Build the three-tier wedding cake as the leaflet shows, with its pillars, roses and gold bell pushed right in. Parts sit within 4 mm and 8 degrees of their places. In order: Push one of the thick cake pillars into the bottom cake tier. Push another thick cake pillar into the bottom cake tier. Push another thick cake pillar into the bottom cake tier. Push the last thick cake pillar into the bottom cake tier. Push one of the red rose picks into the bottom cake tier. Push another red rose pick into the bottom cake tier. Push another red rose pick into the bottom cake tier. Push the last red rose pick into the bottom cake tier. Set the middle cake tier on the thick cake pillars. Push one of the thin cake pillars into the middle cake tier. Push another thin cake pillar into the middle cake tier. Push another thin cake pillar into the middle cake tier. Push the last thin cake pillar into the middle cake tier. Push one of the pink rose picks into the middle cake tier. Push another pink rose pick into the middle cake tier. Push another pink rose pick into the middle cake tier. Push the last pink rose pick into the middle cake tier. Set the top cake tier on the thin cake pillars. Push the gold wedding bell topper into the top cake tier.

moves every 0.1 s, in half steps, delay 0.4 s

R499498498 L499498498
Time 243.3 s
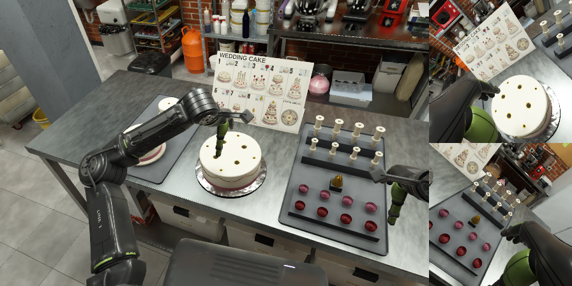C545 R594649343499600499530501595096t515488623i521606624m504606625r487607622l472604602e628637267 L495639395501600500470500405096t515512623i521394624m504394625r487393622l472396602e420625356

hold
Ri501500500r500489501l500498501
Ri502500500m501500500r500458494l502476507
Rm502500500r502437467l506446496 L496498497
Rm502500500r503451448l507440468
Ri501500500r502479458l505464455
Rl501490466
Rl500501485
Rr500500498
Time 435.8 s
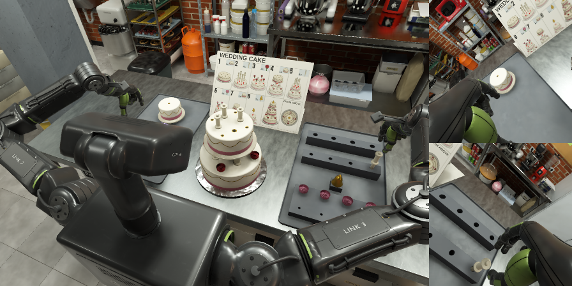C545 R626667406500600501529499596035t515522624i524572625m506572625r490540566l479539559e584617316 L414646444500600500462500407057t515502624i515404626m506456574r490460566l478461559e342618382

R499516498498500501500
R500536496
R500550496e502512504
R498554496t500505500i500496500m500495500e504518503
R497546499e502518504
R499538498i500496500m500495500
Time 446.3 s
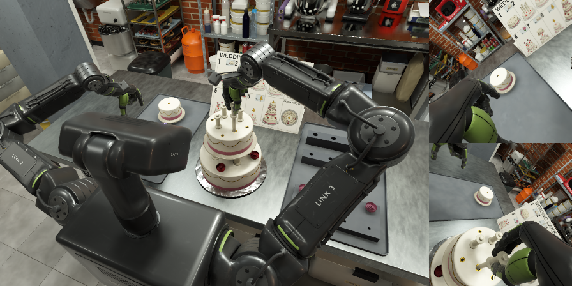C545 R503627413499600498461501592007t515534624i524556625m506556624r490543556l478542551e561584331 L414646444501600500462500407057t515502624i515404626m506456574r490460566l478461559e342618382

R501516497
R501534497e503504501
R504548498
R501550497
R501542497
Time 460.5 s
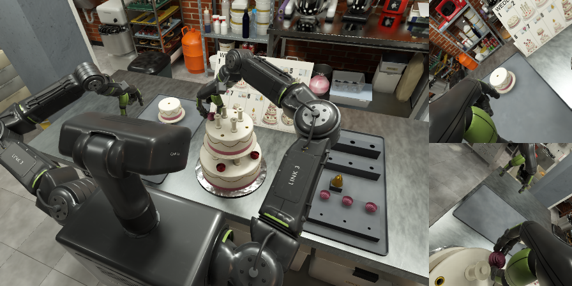C545 R485644428504600498408504538023t515528624i523566625m506566626r490543556l478542551e546600359 L414646444501600500462500407057t515502624i515404626m506456574r490460566l478461559e342618382

Rt500493500i500509500m500509500r500499502l500499501
Ri500506500r500500504l501497503
Rm500504500r500499504l501498505
Rr500497504
R498498496m500499500r500497504l500500502
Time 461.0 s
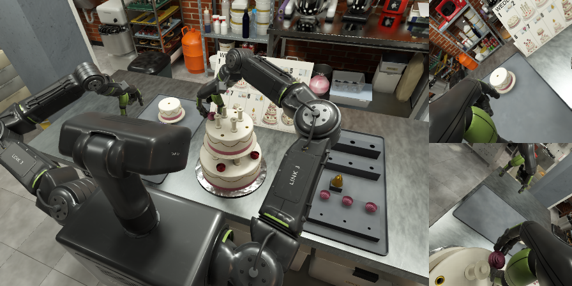C545 R486644428504600498408504538029t515525624i524569625m506569626r490543556l478542551e546600359 L414646444501600500462500407057t515502624i515404626m506456574r490460566l478461559e342618382

Rr500499505l500500502
hold
Rr500500502l500500502
Rr500500501
Rl501500502
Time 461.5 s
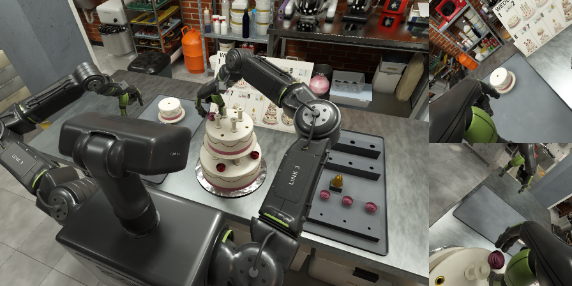C545 R485644428504600498408504538041t515519625i524575625m506575626r490540562l479539556e546600359 L414646444501600500462500407057t515502624i515404626m506456574r490460566l478461559e342618382

R501488497t500499500i500502500m500502500
R503468496
R506442493i500501500
R511418490
R529414482500502500500e496466482
R555428467e520470468
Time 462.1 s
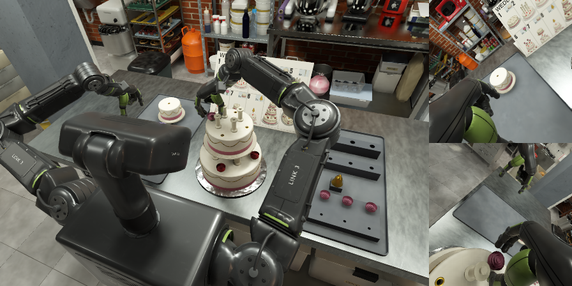C545 R485643428504600498408504538041t515518625i524575625m506575626r490540566l479539559e546600359 L414646444501600500462500407057t515502624i515404626m506456574r490460566l478461559e342618382

R577456457501502502500e546486458
R590490451e565504451
R593516449e571516449
R590532451498502501500e570524447
R584542453e564530448 L499498498
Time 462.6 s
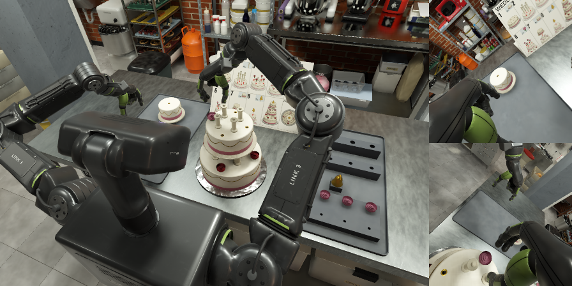C545 R491624425504600498408504539043t515518625i524576625m506576626r490540566l479539559e547593354 L414646444501600500462500407057t515502624i515404626m506456574r490460566l478461559e342618382

R582546454500502500500e560534445
R582548454501502502500e555536443
R582546454501502502500e549536441
R584548453500502500500e544538444
R582548454500502500500e540538444
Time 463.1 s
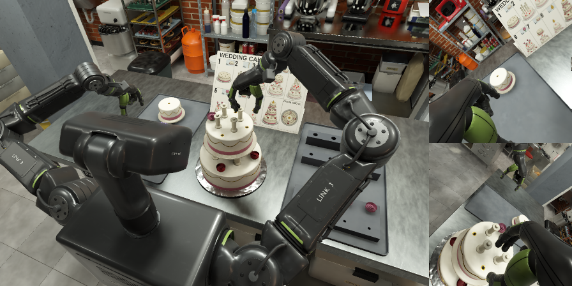C545 R515629412502600498409503540043t515518625i524576625m506576626r490540566l479539559e566597339 L414646444501600500462500407057t515502624i515404626m506456574r490460566l478461559e342618382

R582550454e534538442
R581548455500502500500e529536444
R581550455e524538444
R579550456501502502500e520536449
R579558456e516536450
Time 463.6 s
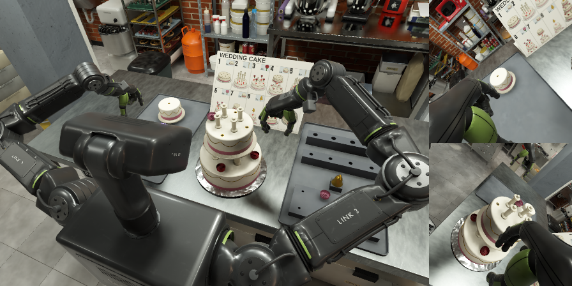C545 R538643400501600499409502542043t515518625i524576625m506576626r490540566l479539559e579607323 L414646444501600500462500407057t515502624i515404626m506456574r490460566l478461559e342618382

R575560458500502500500
R570566460
R565572465500502500500
R554576470
R540580477500502500500
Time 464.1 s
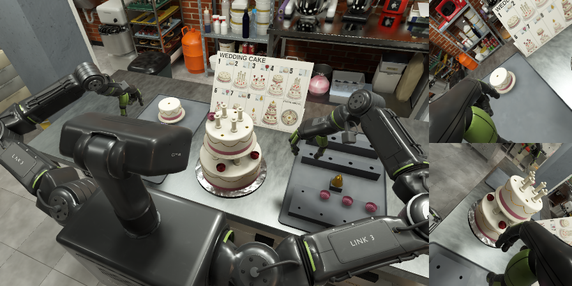C545 R559657389500600500410500544043t515518625i524576625m506576626r490540566l479539559e586617308 L414646444501600500462500407057t515502624i515404626m506456574r490460566l478461559e342618382

R525572484e502516495
R514552491
R505528496
R499512498
hold
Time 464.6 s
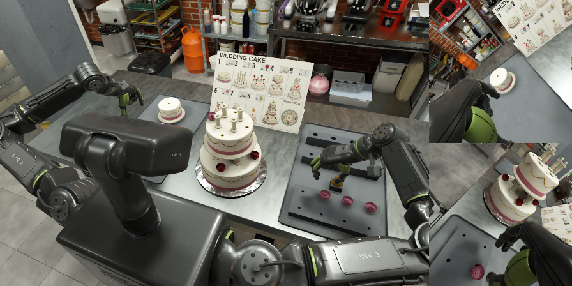C545 R574675381500600499411500545043t515518625i524576625m506576626r490540566l479539559e588626300 L414646444501600500462500407057t515502624i515404626m506456574r490460566l478461559e342618382

hold
hold
hold
R497496499
R496496500
hold
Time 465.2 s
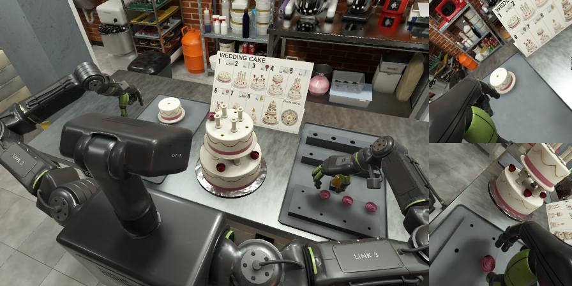C545 R577686379500600499411500546043t515518625i524576625m506576626r490540566l479539559e588628299 L414646444500600500462500407057t515502624i515404626m506456574r490460566l478461559e342618382

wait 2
R502512499
R502526499
R500538500503500501500
R500540500t500507500i500494500m500493500
R500534500t500513500i500488500m500487500
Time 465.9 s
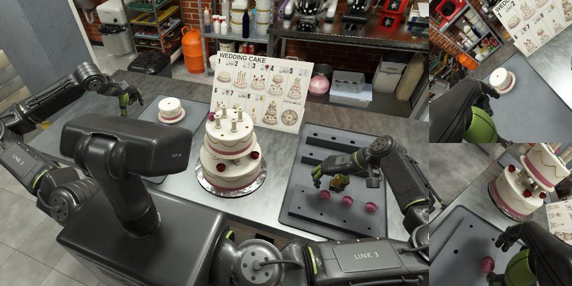C545 R577686380500600499411500546043t515518625i524576625m506576626r490540566l479539559e588628300 L414646444500600500462500407057t515502624i515404626m506456574r490460566l478461559e342618382

R499524498t500512500i500488500m500488500
R499512498t500504499i500498500m500497499
Rt500508498i499499499m500497498r500500498l500500498
Rt501513496i499497498m500496497r500500497
R499500498m500495498r500500497l501500497
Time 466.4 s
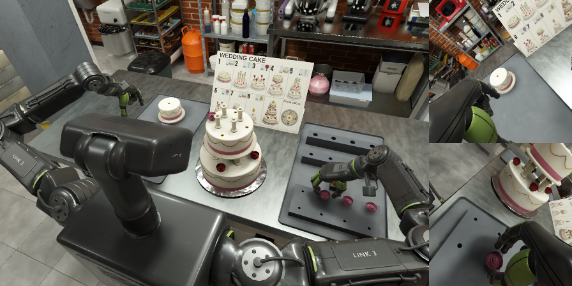C545 R577695380499600500411499546031t515524625i524570626m506570626r490540566l479539559e588631301 L414646444500600500462500407057t515502624i515404626m506456574r490460566l478461559e342618382

Rt501512497i499494499m500493498r500500497
Rr500500497l501501498
Rr500500497l500500498
Rr500500497l500500498
hold
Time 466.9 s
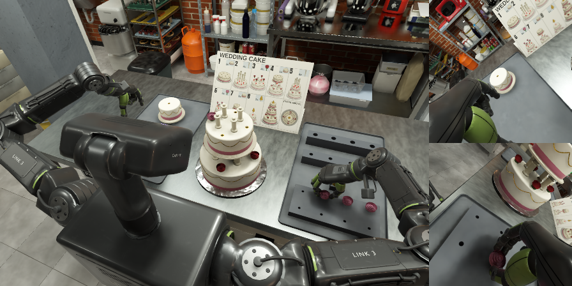C545 R577697380499600500411499546024t515528624i524567625m506567625r490540564l479539558e588631301 L414646444501600500462500407057t515502624i515404626m506456574r490460566l478461559e342618382

Rr500501497l500501498
R499496498
R499478498
R497454499r499501499l500501499
R490430507e499476503
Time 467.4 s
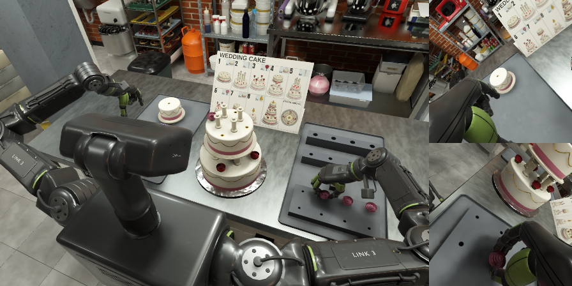C545 R577697380499600500411499546023t515528624i523567625m506567625r490540559l479540554e588631301 L414646444501600500462500407057t515502624i515404626m506456574r490460566l478461559e342618382

R478414515e498468510
R460410528r500501499l500501499
R447414538
R440420546
R437426550
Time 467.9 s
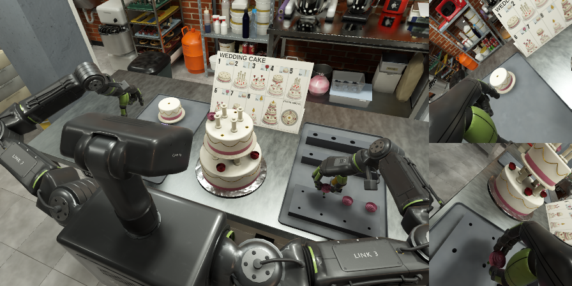C545 R576686381499600501411499546023t515528624i523567625m506567625r490541557l478541552e588629300 L415646444500600500462500407057t515502624i515404626m506456574r490460566l478461559e342618382

R434430551e485462556
R430430553e480458560
R430434553e476462562
R430436553e472464562
R430438553e467464565
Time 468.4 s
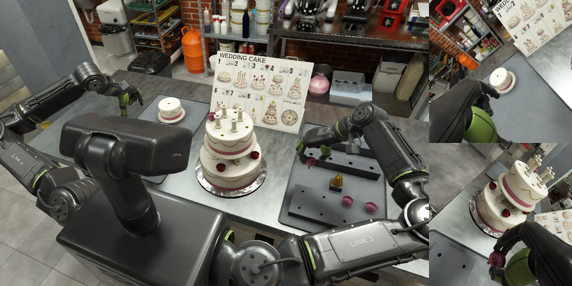C545 R561664393499600500411499546023t515528624i523567625m506567625r490542556l478542551e586621309 L414646444500600500462500407057t515502624i515404626m506456574r490460566l478461559e342618382

R431436555e462466565
R431436555e455464568
R430438553e449464566
R428440554e442466565
R428444554e436470566
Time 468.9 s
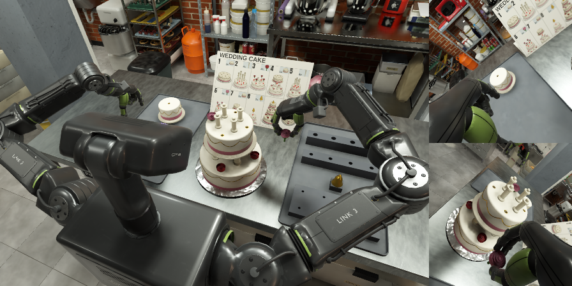C545 R544649407499600500411500546023t515528624i523567625m506567625r490542556l478542551e579610326 L414646444500600500462500407057t515502624i515404626m506456574r490460566l478461559e342618382

R426448558e426474568
R424460558e422482568
R429492556e431496559
R440522546
R466536527
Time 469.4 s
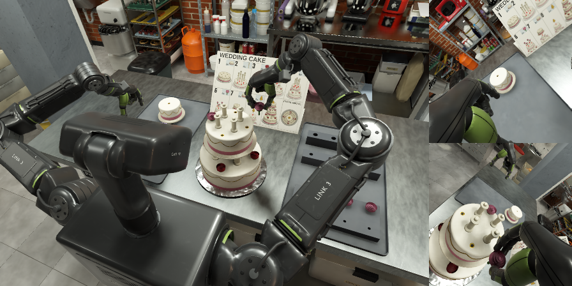C545 R523631425499600500411499545023t515528624i523567625m506567625r490542556l478542551e564601344 L414646444500600500462500407057t515502624i515404626m506456574r490460566l478461559e342618382

R489534510
R499520498
hold
R500498496
hold
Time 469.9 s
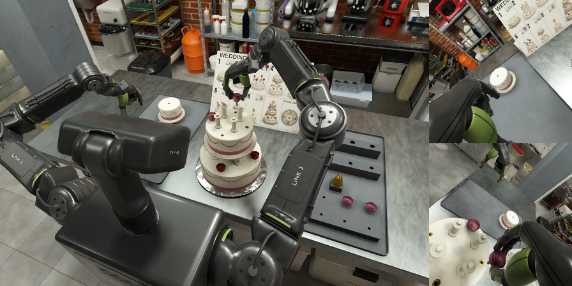C545 R507634437500600500411500546023t515528624i523567625m506567625r490542556l478542551e549600358 L414646445501600500462500407057t515502624i515404626m506456574r490460566l478461559e342618382

hold
hold
R505500496
R506500493
R504498494
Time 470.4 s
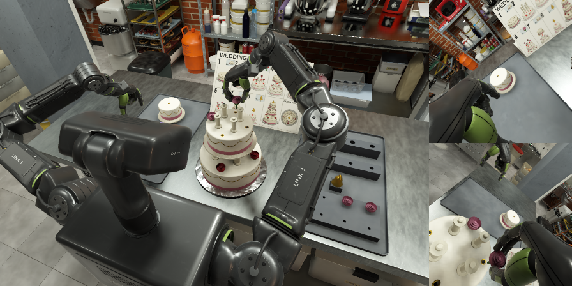C545 R507635437500600500411499546023t515528624i523567625m506567625r490542556l478542551e550602358 L414646444501600500462500407057t515502624i515404626m506456574r490460566l478461559e342618382

hold
hold
hold
R500500496
R498504496497500499500
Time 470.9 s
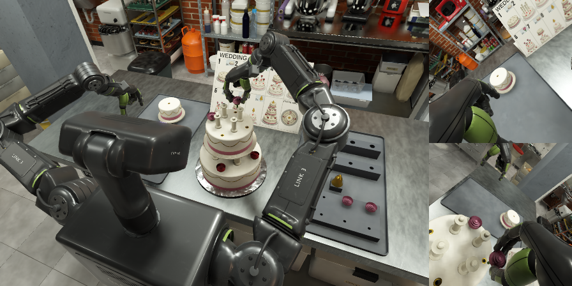C545 R508636437499600500411499546023t515528624i523567625m506567625r490542556l478542551e550602357 L414646444501600500462500407057t515502624i515404626m506456574r490460566l478461559e342618382

R496506495
R494508496496500500500
R496508495496500500500t500511497i500494498r500501500
R496508495497500499500
R497508495
R500510496
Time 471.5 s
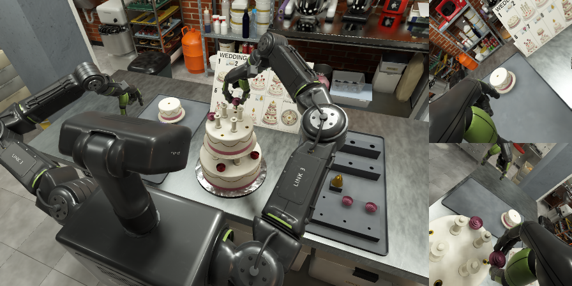C545 R507637437500600499411500546023t515528624i523567625m506567625r490542556l478542551e550602358 L414646444501600500462500407057t515502624i515404626m506456574r490460566l478461559e342618382

R503510496
R503508496
R501508497
R500510496
R500510496
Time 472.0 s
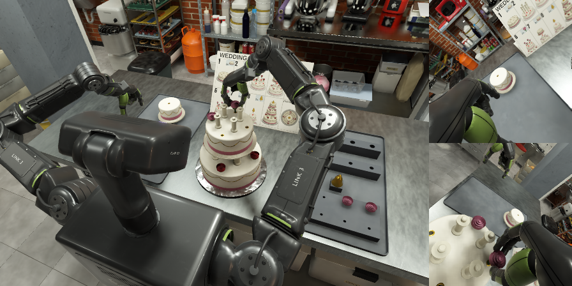C545 R506640436500600497411502546023t514528624i524566625m506567625r490543556l478542551e549603359 L414646444501600500462500407057t515502624i515404626m506456574r490460566l478461559e342618382

R503510496
R503508496
R501508497
R501506497e496498500
hold
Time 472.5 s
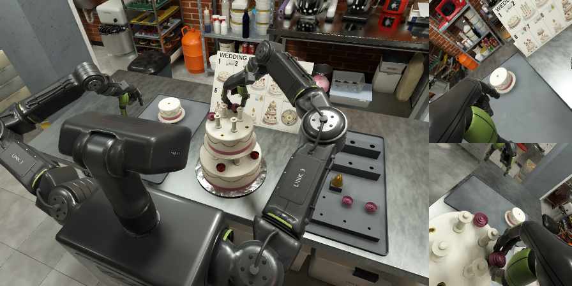C545 R506643436500600497411502546023t514528624i524566625m506567625r490543556l478542551e551605359 L414646444501600500462500407057t515502624i515404626m506456574r490460566l478461559e342618382

R500500496t502512497i499495499
hold
hold
R503498496t501506499i499497499m500497499
R503496496t499500500i500499500m500499500
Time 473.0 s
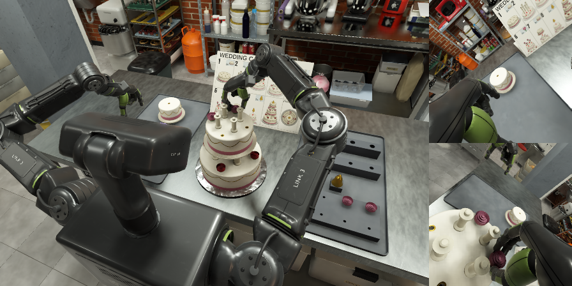C545 R506645436500600497411502546023t514528624i524566625m506566625r490543556l478542551e551605358 L414646444501600500462500407057t515502624i515404626m506456574r490460566l478461559e342618382

Rt499498500i500502500m500502500
R500496496t500496500i500504500m500504500
Rt500493500i500508500m500508500r500499502l500499501
Rm500507500r500498504l501498505
Rt501496500m500504500r500499503l500499503
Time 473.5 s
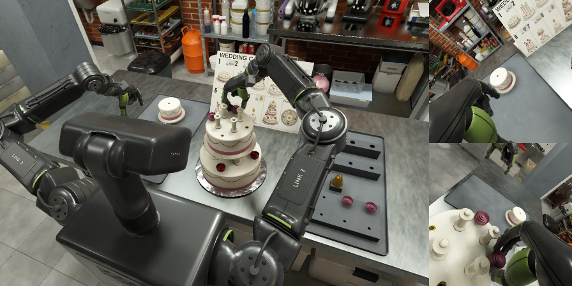C545 R506645436500600497411502546025t514526624i524567625m506567625r490543556l478542551e551605358 L414646444501600500462500407057t515502624i515404626m506456574r490460566l478461559e342618382

R501494497t501497500i499502500m500502500r500499506l501499505
R501476497500502500500l500499504
R504454494m500501500r500499505
R518432482500506500500i500501500r500500502l500500502
R538426469500510500500r500500502
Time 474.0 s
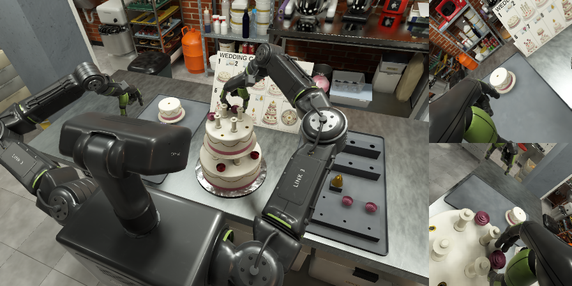C545 R506645436500600497411502546040t514519624i524575625m506575625r490541560l478540554e551605358 L414646444501600500462500407057t515502624i515404626m506456574r490460566l478461559e342618382

R565448449502514499500r500500501l501500501e546470447
R582482439502516499500e567482431
R588508434500518500500e573500425
R588524434500518500500e571512422
R585532437500520500500e564518421
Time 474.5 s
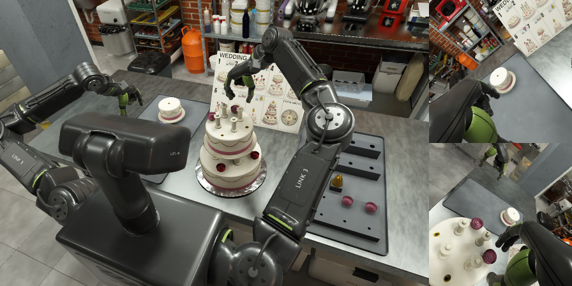C545 R511631432500600497414502551043t515517624i524576625m506576625r490540566l478540559e552600355 L414646444501600500462500407057t515502624i515404626m506456574r490460566l478461559e342618382

R582536439500520500500e557522420
R581540437500520500500e551526420
R582542439500520500500e545532419
R582540439502522499500e539534419
R582542439502522499500e531532421
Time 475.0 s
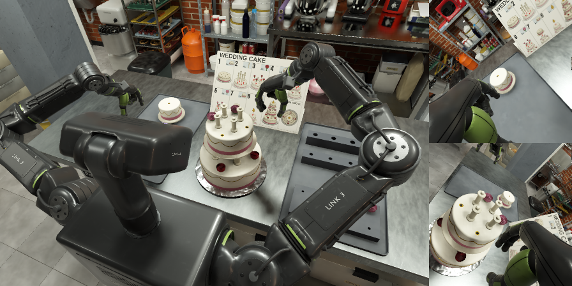C545 R535635415500600498424502565044t515517624i524576625m506576625r490540566l479539559e571599334 L414646444501600500462500407057t515502624i515404626m506456574r490460566l478461559e342618382

R582542439500522500500e525534422
R581542437500522500500e521540423
R580542440500520500500e516540426
R580546440500520500500e510540433
R578552441500520500500e506542433
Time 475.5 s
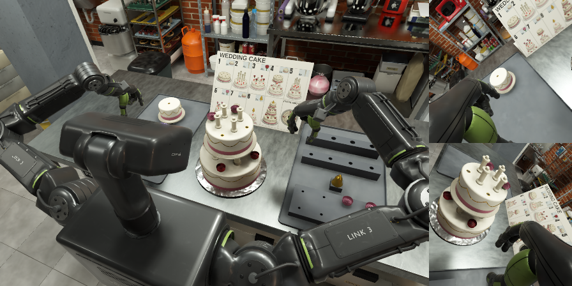C545 R557647399500600499439501579044t515517624i524576625m506576625r490540566l479539559e583608311 L414646444501600500462500407057t515502624i515404626m506456574r490460566l478461559e342618382

R574556445502520499500
R568562448501518497500
R562570453499516498500
R552578460500514500500
R539580470500512500500
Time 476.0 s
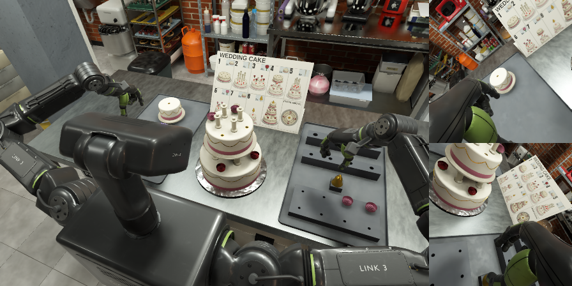C545 R578661383499600500455500590044t515517624i524576625m506576625r490540566l479539559e587619291 L414646444501600500462500407057t515502624i515404626m506456574r490460566l478461559e342618382

R521564483500510500500
R507544492
R500522496
R499504498501502497500
hold
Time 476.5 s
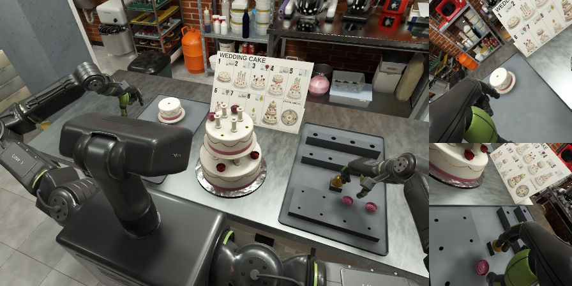C545 R592679374500600500467500594044t515517624i524576625m506576625r490540566l479539559e586629279 L415646444500600500462500407057t515502624i515404626m506456574r490460566l478461559e342618382

R499496498500500500500
hold
hold
hold
hold
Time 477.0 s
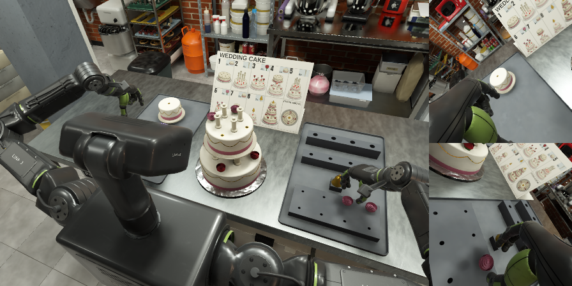C545 R593685373500600500470500595044t515517624i524576625m506576625r490540566l479539559e586630278 L414646444500600500462500407057t515502624i515404626m506456574r490460566l478461559e342618382

R495498498
hold
R497496499
hold
hold
hold
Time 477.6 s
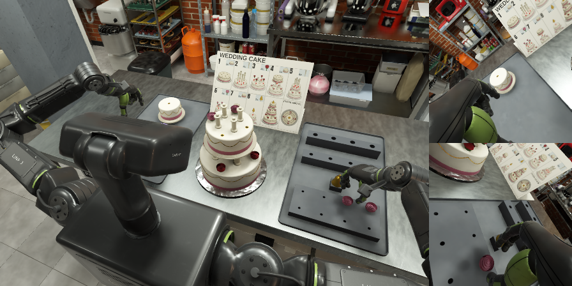C545 R593685373500600500470500595044t515517624i524576625m506576625r490540566l479539559e586630278 L414646444500600500462500407057t515502624i515404626m506456574r490460566l478461559e342618382

R497512499
R497528499
R500538500
R500542500t500506500i500495500m500494500
R499536498t500512500i500489500m500488500
R499526498t500512500i500489500m500488500
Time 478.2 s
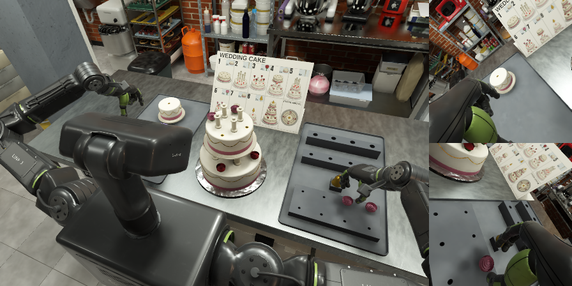C545 R593686373500600500470500595044t515517624i524576625m506576625r490540566l479539559e586630279 L414646444500600500462500407057t515502624i515404626m506456574r490460566l478461559e342618382

R499512498t500504500i500496500m500494500
Rm500499499
Rt501507498i499498499m500497498r500500499l500500499
Rt501512497i499496499m500495498r500500497l500500497
Rt501513497i499495499m500494498
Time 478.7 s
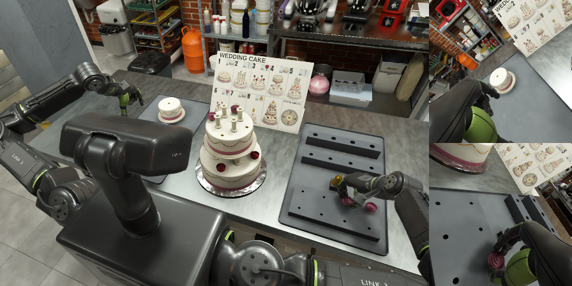C545 R593696373500600500470500595026t515526625i524567625m506567626r490540566l479539559e586631280 L415646444500600500462500407057t515502624i515404626m506456574r490460566l478461559e342618382

Ri500494499m500493498r500500497l501500497
Rr500500497
Rr500500497l501501498
Rr500500497l500500498
hold
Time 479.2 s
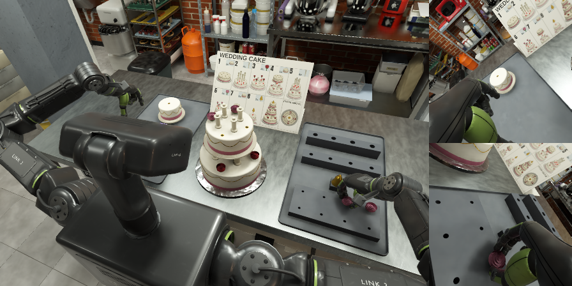C545 R593697373500600500470500595024t515527624i523567625m506566625r490540564l479539557e586631280 L414646444500600500462500407057t515502624i515404626m506456574r490460566l478461559e342618382

R497496499t501512497r500501497l500500498
R497478499
R497454499
R486430504502506499500r499501498l500501499
R472416511502512499500
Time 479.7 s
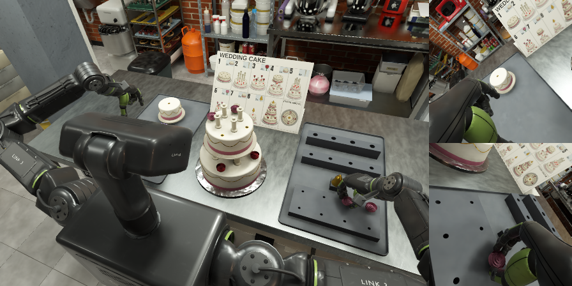C545 R593697373500600500470500595023t515527624i524566625m507565625r490540560l479540554e586631280 L414646444500600500462500407057t515502624i515404626m506456574r490460566l478461559e342618382

R452414521500516500500
R437420530500518500500r500502499l500501499
R427426537500522500500e503470525
R421432540500524500500
R418436541501524502500
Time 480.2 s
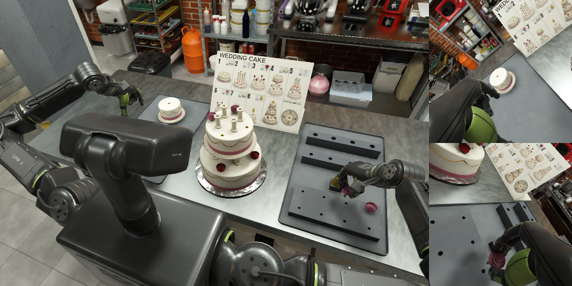C545 R589681375500600501476499597023t515527624i524566625m507565625r490542556l478541552e586630278 L415646444500600500462500407057t515502624i515404626m506456574r490460566l478461559e342618382

R415442540501526502500
R413444541501528502500e495442564
R414444543501528502500
R414444543500528500500
R411446542500526500500
